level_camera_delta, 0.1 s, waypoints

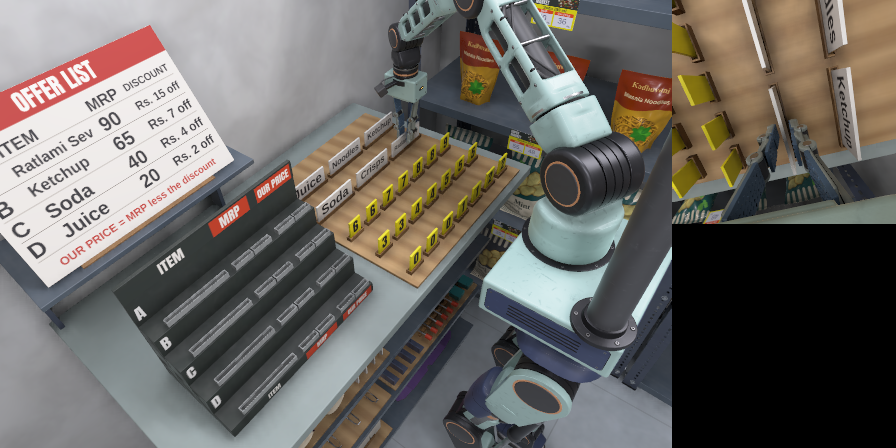R 119 787 1133, 0 100 0, -76 0 65, 20. Base. Camera 847, -7 70 71, 100 10 0

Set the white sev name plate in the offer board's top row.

R500503499500500500480 B500501500
